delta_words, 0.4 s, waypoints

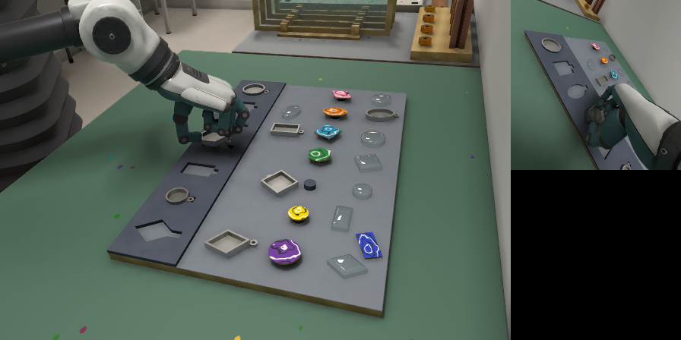R -92 356 574, 0 100 -1, 98 0 21, 20, tips 17 22 106, 17 70 108, 6 44 64, -10 41 58, -22 41 52. Base. Camera 380, -5 59 81, 100 8 0

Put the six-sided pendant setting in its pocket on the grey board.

R right 1 down 12 tipaway 0 close 15t500502499i501495499m500500500r500500500l500500500 B500500500
